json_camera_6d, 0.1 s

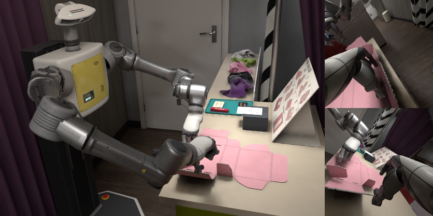R 148 176 1055, 36 63 69, 55 -74 39, 30, tips 15 19 122, 17 83 123, 7 47 80, -11 43 71. L 113 167 1323, 7 91 41, 34 -41 85, 31, tips 14 -19 122, 16 -83 123, 7 -47 80, -11 -43 71. Base. Camera 1581, -7 -91 -41
{"right": {"position": [0.148, 0.176, 1.055], "rotation": [-0.756, -0.233, 0.612, 0.545, -0.741, 0.392], "gripper": 0.030, "thumb": [0.015, 0.019, 0.122], "index": [0.017, 0.083, 0.123], "middle": [0.007, 0.047, 0.080], "ring": [-0.011, 0.043, 0.071]}, "left": {"position": [0.113, 0.167, 1.323], "rotation": [-0.939, -0.083, 0.333, 0.337, -0.409, 0.848], "gripper": 0.031, "thumb": [0.014, -0.019, 0.122], "index": [0.016, -0.083, 0.123], "middle": [0.007, -0.047, 0.080], "ring": [-0.011, -0.043, 0.071]}, "base": [0.000, 0.000, 0.000]}

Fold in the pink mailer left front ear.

{"right": {"position": [0.147, 0.175, 1.054], "rotation": [-0.756, -0.233, 0.612, 0.545, -0.741, 0.392], "gripper": 0.030, "thumb": [0.014, 0.019, 0.122], "index": [0.016, 0.083, 0.123], "middle": [0.007, 0.047, 0.081], "ring": [-0.012, 0.043, 0.071]}, "left": {"position": [0.112, 0.169, 1.325], "rotation": [-0.939, -0.083, 0.334, 0.338, -0.410, 0.848], "gripper": 0.030, "thumb": [0.015, -0.018, 0.122], "index": [0.016, -0.083, 0.123], "middle": [0.007, -0.047, 0.081], "ring": [-0.011, -0.043, 0.072]}, "base": [0.000, 0.000, 0.000]}
